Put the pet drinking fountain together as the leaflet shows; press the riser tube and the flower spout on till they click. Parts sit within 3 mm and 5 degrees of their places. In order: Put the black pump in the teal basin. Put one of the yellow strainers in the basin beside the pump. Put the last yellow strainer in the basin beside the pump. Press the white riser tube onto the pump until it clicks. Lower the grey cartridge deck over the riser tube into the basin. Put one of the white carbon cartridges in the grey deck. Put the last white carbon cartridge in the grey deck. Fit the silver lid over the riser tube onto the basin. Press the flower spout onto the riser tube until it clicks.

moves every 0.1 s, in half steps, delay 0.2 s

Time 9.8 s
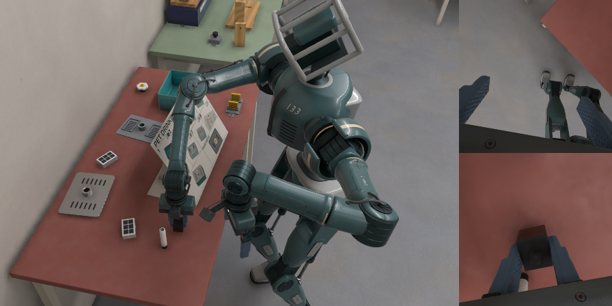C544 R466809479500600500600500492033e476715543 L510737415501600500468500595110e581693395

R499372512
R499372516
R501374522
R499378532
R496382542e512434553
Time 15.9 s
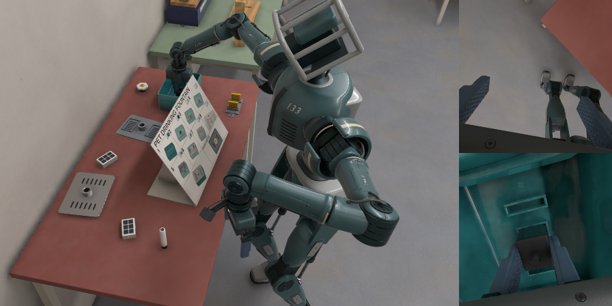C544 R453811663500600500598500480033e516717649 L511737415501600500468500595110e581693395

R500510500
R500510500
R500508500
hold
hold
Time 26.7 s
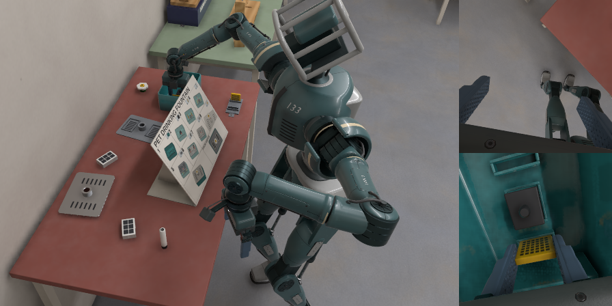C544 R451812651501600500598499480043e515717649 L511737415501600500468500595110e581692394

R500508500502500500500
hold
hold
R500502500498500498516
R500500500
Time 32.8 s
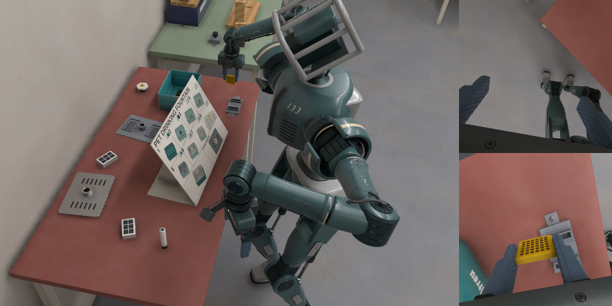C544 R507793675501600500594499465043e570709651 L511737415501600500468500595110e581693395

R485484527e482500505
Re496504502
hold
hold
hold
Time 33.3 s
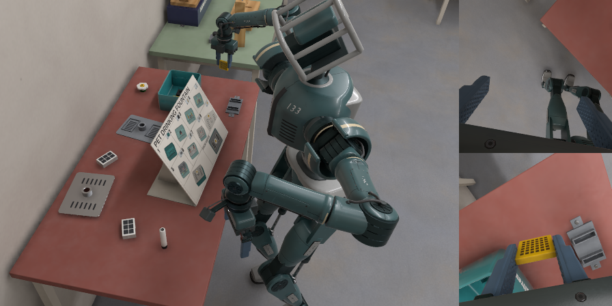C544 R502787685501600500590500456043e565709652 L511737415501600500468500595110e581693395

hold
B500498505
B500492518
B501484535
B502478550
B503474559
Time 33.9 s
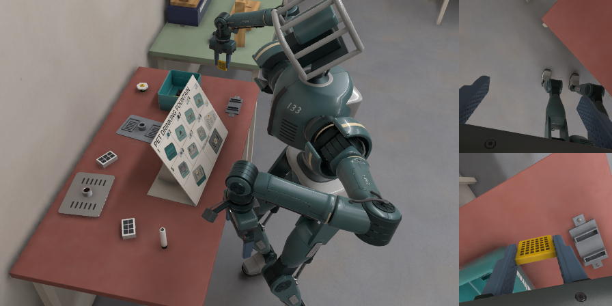C544 R495787684500600500591500459043e558709655 L514737414501600500464500593110e587692398

B502473559
B502476553
B502482540
B501491522
hold
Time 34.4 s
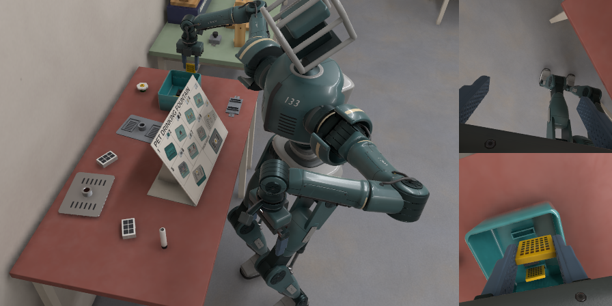C544 R461788677501600500597499478043e531709660 L531737416500600500447500585110e605693412

hold
hold
hold
hold
hold
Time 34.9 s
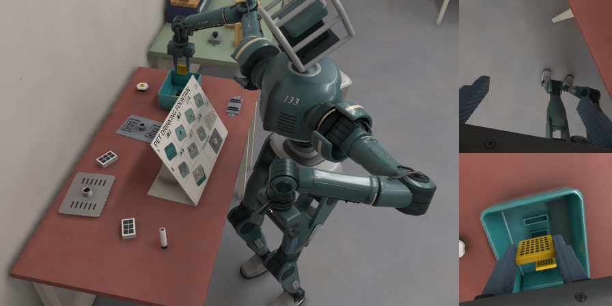C544 R455787674500600500598500481043e525709660 L534737417500600500444500583110e608692415

R500516500
R500534500
R500550500
R500560500
R500564500500502500500
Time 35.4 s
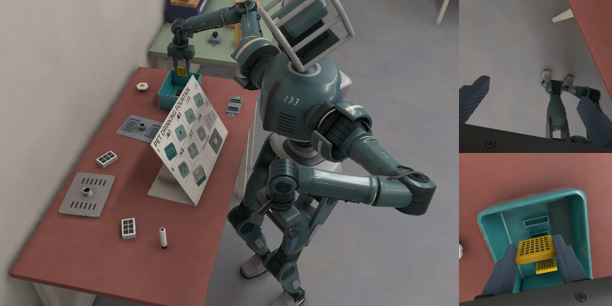C544 R455792674500600500598500481043e523710660 L534737417501600500444500583110e608692415

R500560500e480522501
R500548500e486520501
R500532500e488516497
R500516500
hold
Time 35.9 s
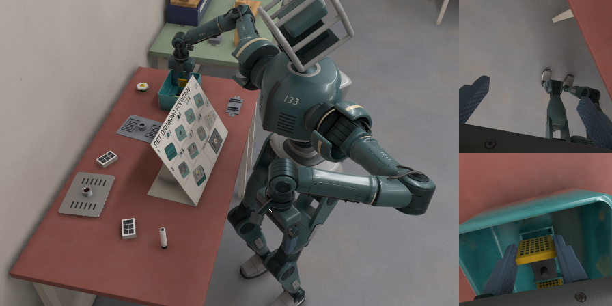C544 R455808674501600500598499481043e518715660 L534737417501600500444500583110e608693416

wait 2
R502502500
R504504498
R502508498
R502510500
R500510500
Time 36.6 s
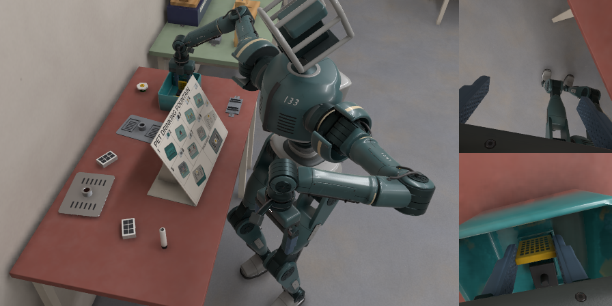C544 R455809674500600500598500481043e518716660 L534737417501600500444500583110e608693416

R500510500
R500512500
R500512500
R500508500
R500504500
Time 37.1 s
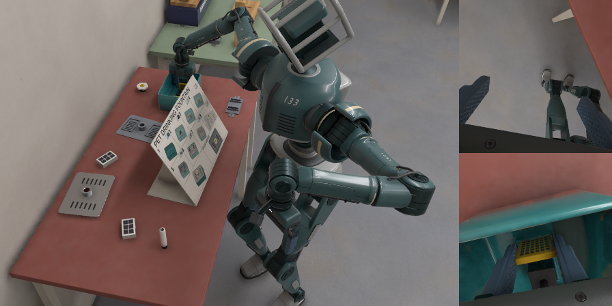C544 R456813674501600500598500481043e517717660 L534737417501600500444500583110e608693416

hold
hold
R500502500500500500516
R500500500
hold
hold
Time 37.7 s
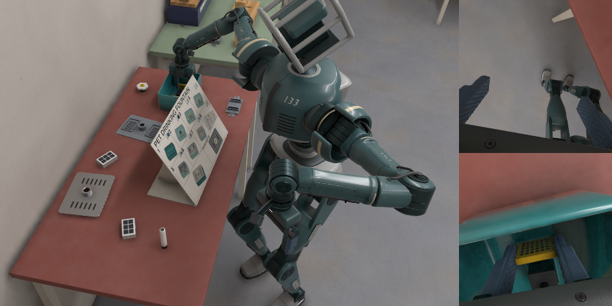C544 R455813674501600500598499481054e517717660 L534737417501600500444500583110e608693416

hold
hold
hold
hold
R500470500
R500438500500500500483
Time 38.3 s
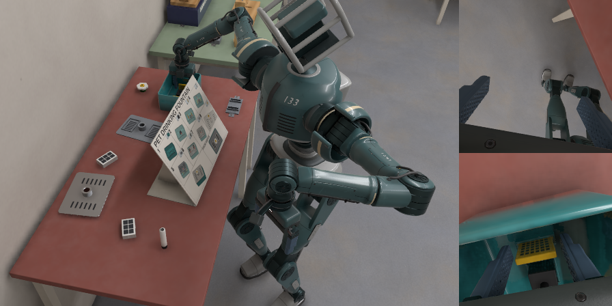C544 R456813674501600500598499481059e517717660 L534737417501600500444500583110e608693416

R496408492e532472501
R485394479e524474501
R464404452498498498500e496480500
R443428426e470482497
R430446409e450496496
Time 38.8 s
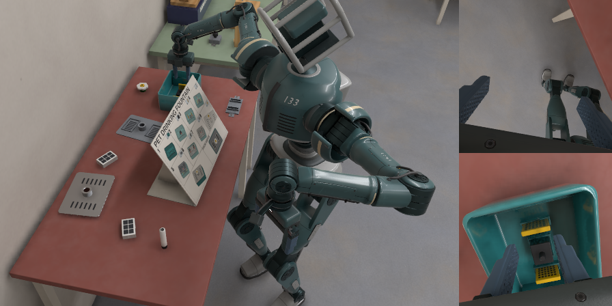C544 R453792671501600500598500480042e522710660 L534737417500600500444500583110e608692415

R428452401e442504494
R428454403e434504489
R428458403500498500500
R428458403
R428458405
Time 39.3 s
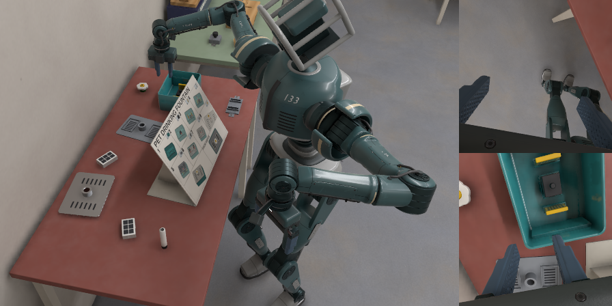C544 R434777646501600500598499481042e505710657 L534737417501600500444500583110e608692415

R428458405
R430458403
R432458401500498500500
R434460399
R438464393
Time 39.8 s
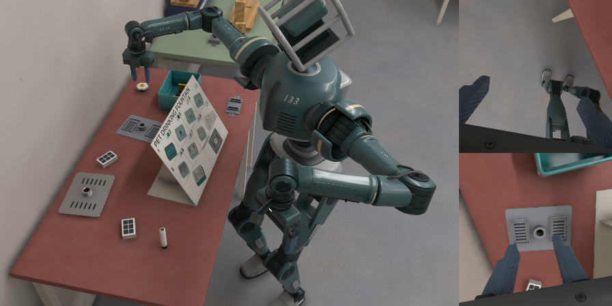C544 R415766619501600500598499482042e481713647 L534737417501600500444500583110e608692415

R445468390
R453472386500498500500
R461476382e435496419
R473484381e445492422
R483488375e451494418
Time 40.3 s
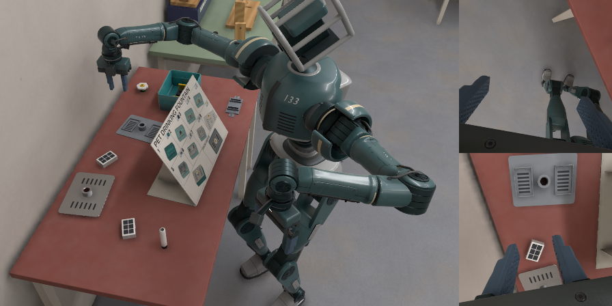C544 R400757589501600500599499483042e461714626 L534737417501600500444500583110e608692415

R495496374e459500420
R505500372e465500420
R517508377500498500500e473502427
R527516377e481504431
R537522381
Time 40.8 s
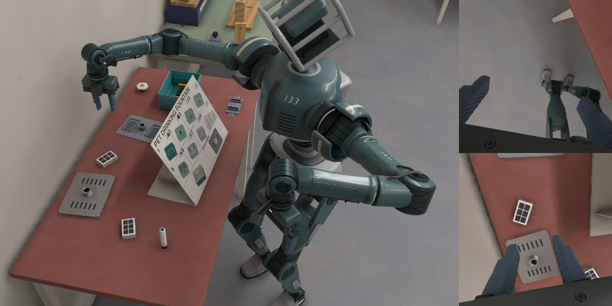C544 R398755554501600500599499483042e450714603 L534737417501600500444500583110e608692415

R545524384
R555530388
R559534392
R564536397
R568538399500498500500
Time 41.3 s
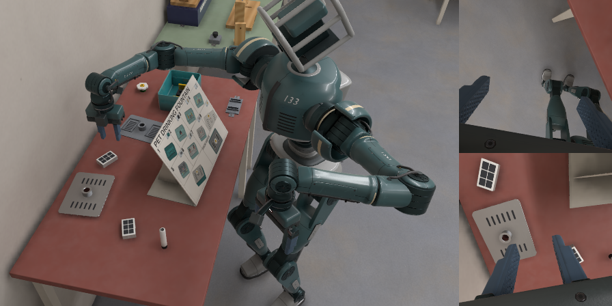C544 R411761523501600500599499484042e448717585 L534737417501600500444500583110e608692415

R570540403
R572542401
R572540403
R572540403
R572542405
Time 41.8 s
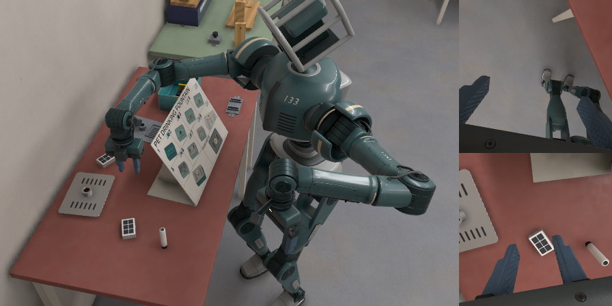C544 R430772495501600500599499485042e450722566 L534737417501600500444500583110e608692415

R572542403500500500500
R570540405
R568538409500498500500
R555530426
R538522450
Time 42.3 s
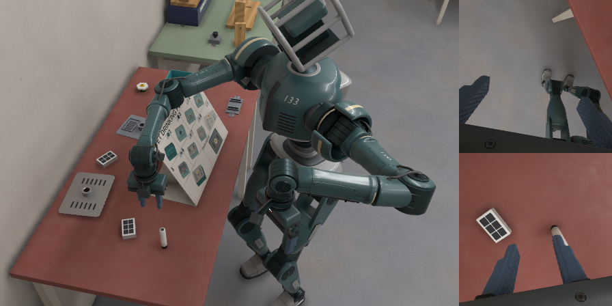C544 R448782472501600500599499485042e458726546 L534737417501600500444500583110e608692415

R519512475
hold
hold
hold
R490520506
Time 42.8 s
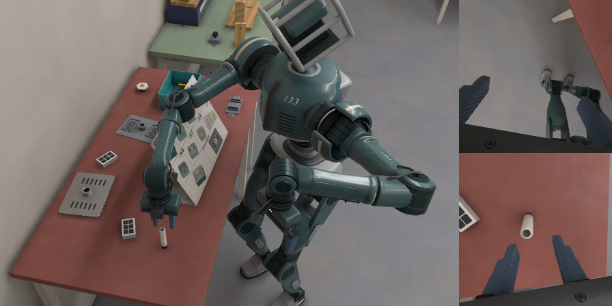C544 R457787460501600500599499486042e466728534 L534737417501600500444500583110e608692415

R482542509
R484564509
R492574506500500500487
R498568502
R500550500
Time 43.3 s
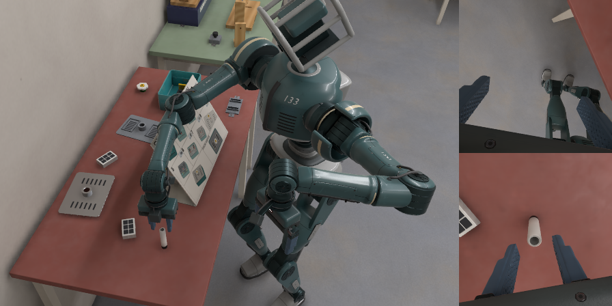C544 R454797461501600500599499486042e467734535 L534737417501600500444500583110e608692415

R500526500
hold
R500500500
hold
hold
hold
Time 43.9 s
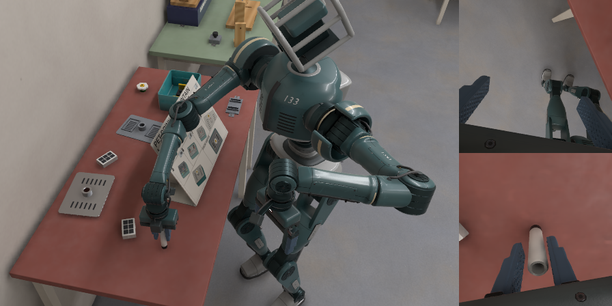C544 R454806461501600500599499487029e469737534 L534737417501600500444500583110e608692415

R500500500500500500471
hold
hold
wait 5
R490478512
R477456529
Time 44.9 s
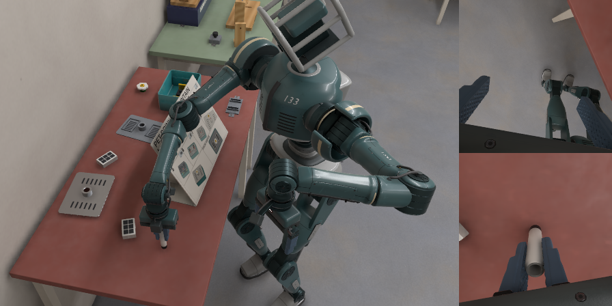C544 R454806461501600500599499487018e469737534 L534737417501600500444500583110e608692415

R454444554
R439446575
R430448589
R428456593
R426458593
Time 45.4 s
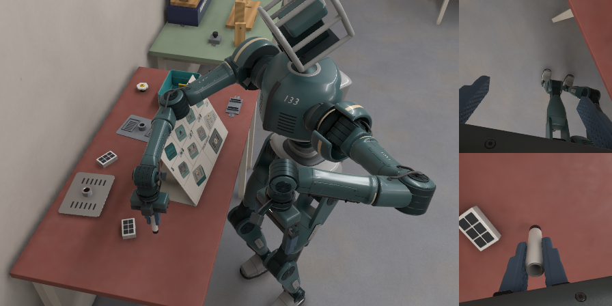C544 R443795475501600500599499486018e456731551 L534737417500600500444500583110e608692415

R426460593500500500500
R428462593
R428462593
R428462593
R428460595500500500500
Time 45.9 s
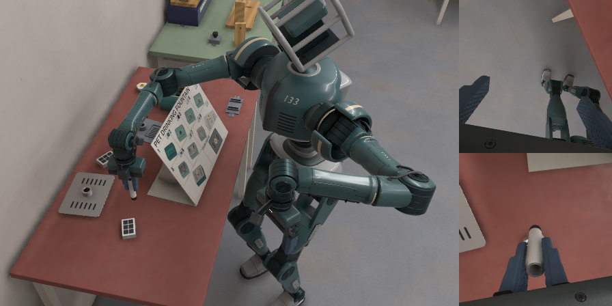C544 R423784500501600500599499486018e449725573 L534737417500600500444500583110e608692415

R430462597
R436464601
R444466606500500500500
R451470610
R461474614
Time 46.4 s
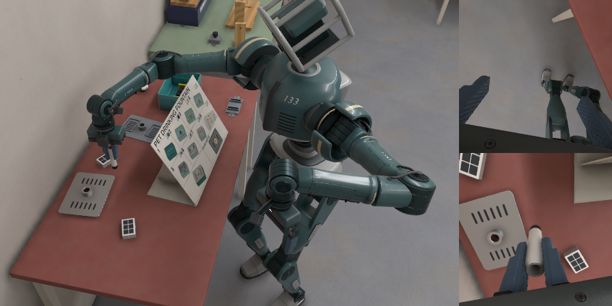C544 R404773527501600500599499486018e448720590 L534737417500600500444500583110e608692415

R471476617500500500500
R483480621
R495484624
R509490624500500500500
R519496623
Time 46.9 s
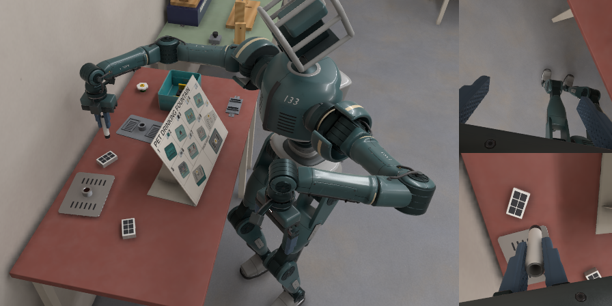C544 R395767559501600500599499486018e453717610 L534737417500600500444500583110e608692415

R531502619500500500500
R539504616
R547508614
R555510610
R563514609
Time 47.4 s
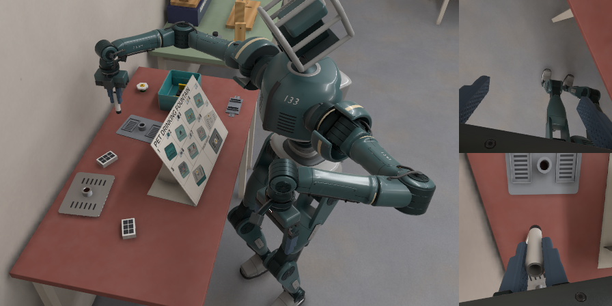C544 R401766590501600500599499486018e464716631 L534737417501600500444500583110e608692415

R570516603500500500500
R572518599
R574520597e594484552
R576522597
R576522593500500500500
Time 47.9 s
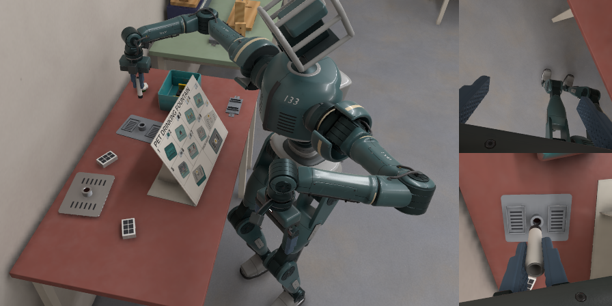C544 R421771622501600500599499486018e492711653 L534737417501600500444500583110e608692415

R578522597
R576522597e585484518
R574520593e580492511
R572520591e576494507
R557514572e556500504
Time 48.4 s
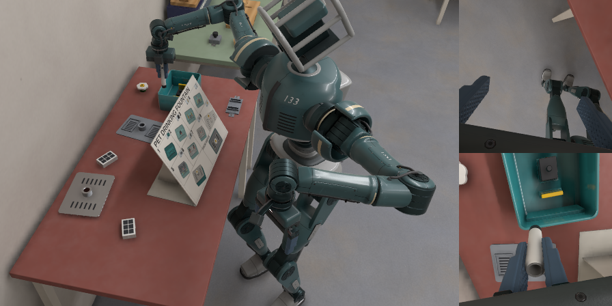C544 R442777648501600499599499487018e517706659 L534737417501600500444500583110e608693416

R540510552
R519506525502500500500
hold
R500500500
hold
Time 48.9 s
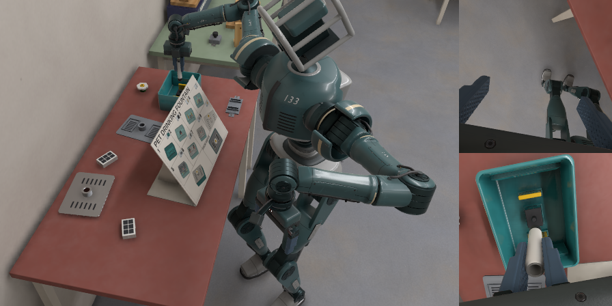C544 R453780662501600500599499487018e526706660 L534737417500600500444500583110e608692415

R500504500
R498518500
R496536500
R498550500
R498556500
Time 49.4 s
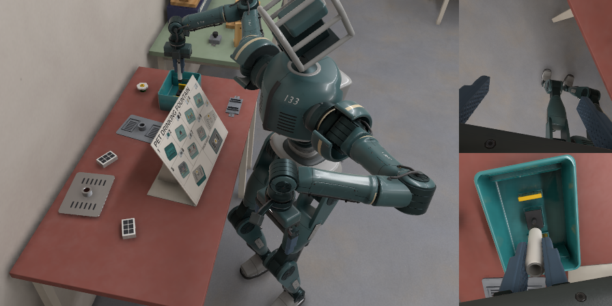C544 R453784662501600500599499486018e524707660 L534737417501600500444500583110e608692415

R498546502
R500532502
R500516500
hold
hold
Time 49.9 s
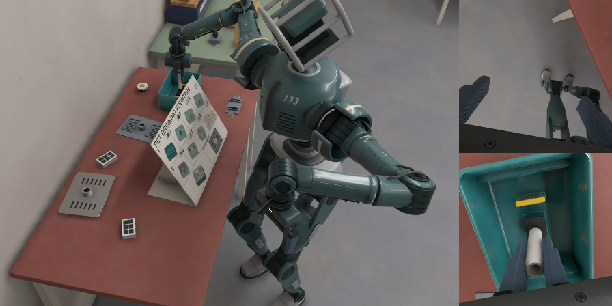C544 R453795662501600500599499487018e521709660 L534737417500600500444500583110e608692415

hold
R500506498
R500514498e502508500
R500518498
R500518500
R500522500
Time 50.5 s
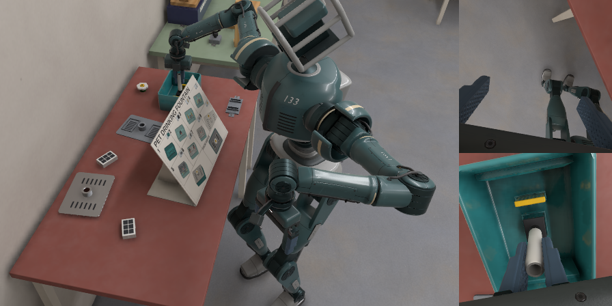C544 R453796662501600500599499487018e521710660 L534737417501600500444500583110e608693416

R500530500
hold
R500528500
R500516500
R500504500
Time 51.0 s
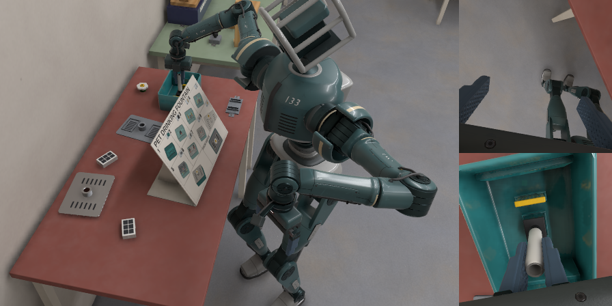C544 R453797662500600501599500487018e520710660 L535738416500600501444500583110e608693415

R500498500
R500496498
hold
R500496500
hold
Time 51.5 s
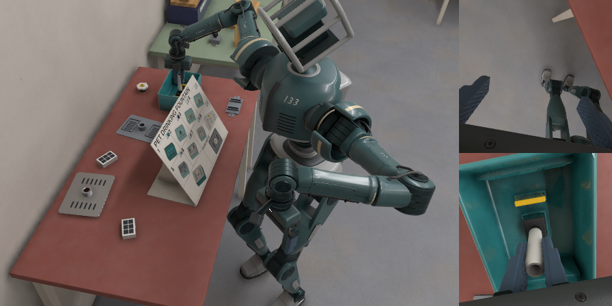C544 R453796662501600500599499487018e521709660 L534737417501600500444500583110e608693416

hold
R502502500
R502504500500500500516
R500504500
hold
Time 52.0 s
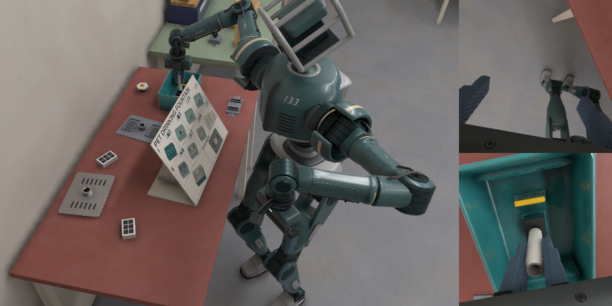C544 R453796662501600500599499487021e521709660 L534737417501600500444500583110e608693416

hold
hold
hold
R500476500
R500448498500500500524e518494501
R498422492500494500500e522486499
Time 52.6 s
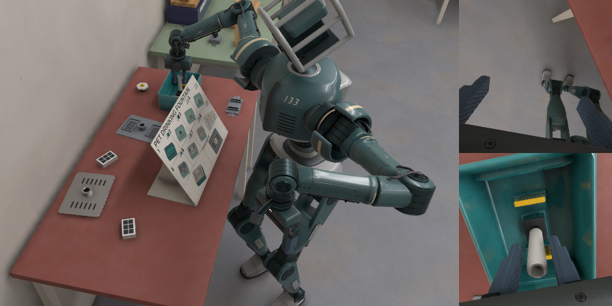C544 R453796662501600500599499487034e520709660 L534737417501600500444500583110e608693416

R489410484500484500500e514482499
R470428455500464500500e486494499
R449458428500444500500
R438490413500436500500
R434508409498434500500
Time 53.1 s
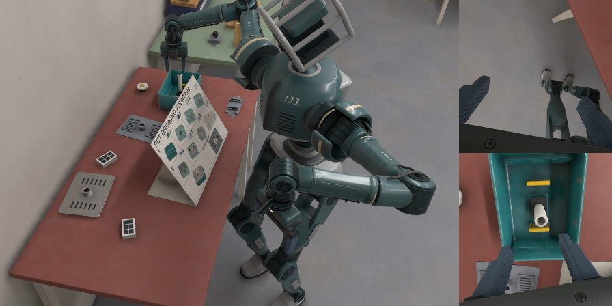C544 R448777655500600500600500506058e523706660 L534737417500600500444500583110e608692415

R436516409498434500500
R436520409500434500500e415524480
R438522411500436500500
R438520411498436500500
R440518415498438502500
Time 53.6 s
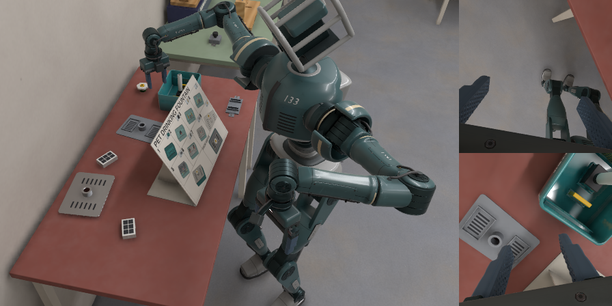C544 R429780628501600500573499568058e497711655 L534737417501600500444500583110e608693415

R443518420498442502500
R455516434500452500500
R470510455500468500500
R485504477500484502500
hold
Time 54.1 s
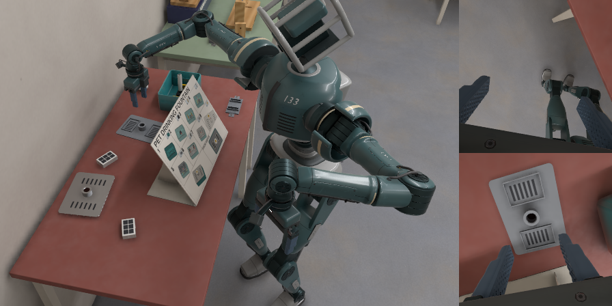C544 R416785609501600500533499594058e479715645 L534737417501600500444500583110e608692415

R500500500
hold
R500504500
R500526502
R500552504500502500500
R500574506500504500500
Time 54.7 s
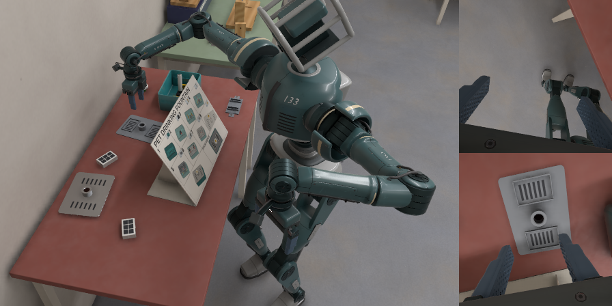C544 R415785608501600500531500595058e479715645 L534737417501600500444500583110e608692415

R500586506500504500500
R500592504500504500500
R500590504500504500487
R500574504
R500554502
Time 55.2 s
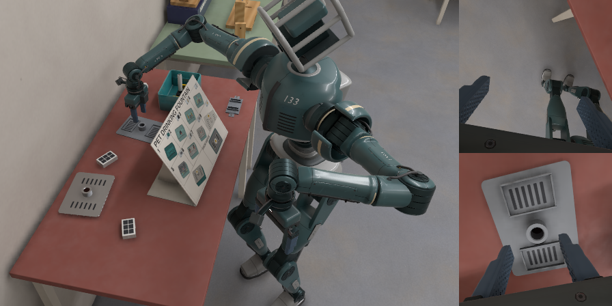C544 R416808609501600500534500594058e474719640 L534737417501600500444500583110e608693415

R500530500
hold
hold
R500498500
hold
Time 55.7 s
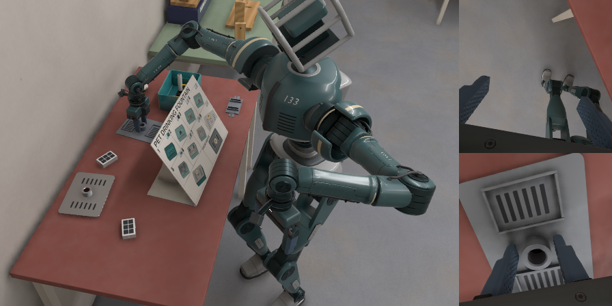C544 R416817609501600500535500594045e472722638 L534737417501600500444500583110e608693415

hold
R500500500500500500460
R500500500500500500460
R500500500500500500460
hold
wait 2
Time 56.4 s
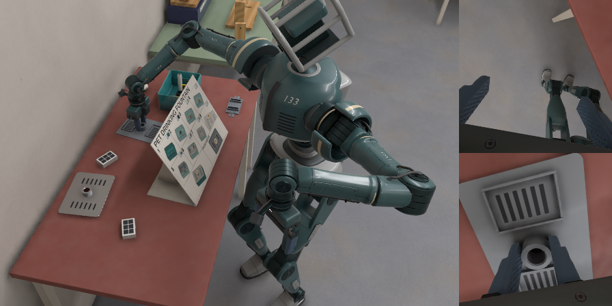C544 R416817609501600500535500594033e472722638 L534737417501600500444500583110e608693415

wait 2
R500476502500504500500
R500448504500514500500
R502426510500534500500
R501412516500554498500
R501410530500564498500
R502414542500568500500
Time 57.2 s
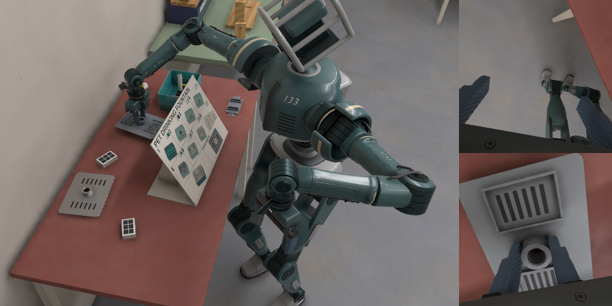C544 R416805611501600500551500586033e476717643 L534737417501600500444500583110e608692415

R502424558500568500500
R499436572498568498500
R499450582498566498500e529494519
R500464588500566500500e525498517
R500472590500566500500e521496513
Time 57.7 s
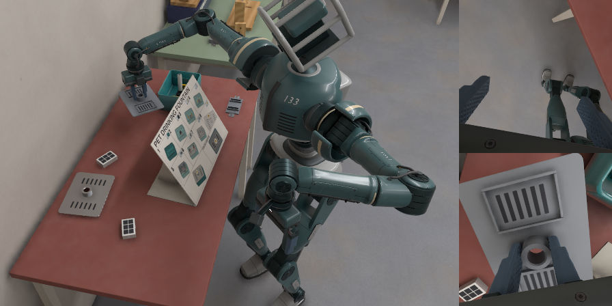C544 R415785626501600498593499538033e486713649 L534737417501600500444500583110e608693416

R498478588500562498500e516498509
R499486570502548498500
R498490546502532500500
R501494524502516500500
R502496508500506500500
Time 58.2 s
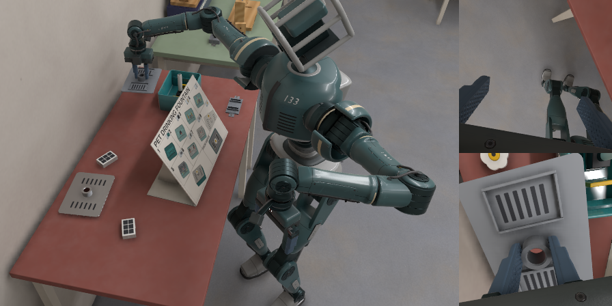C544 R415778648501600498599499485033e489712651 L534737417501600500444500583110e608692415

hold
hold
R522500507
R545500516
R571498525
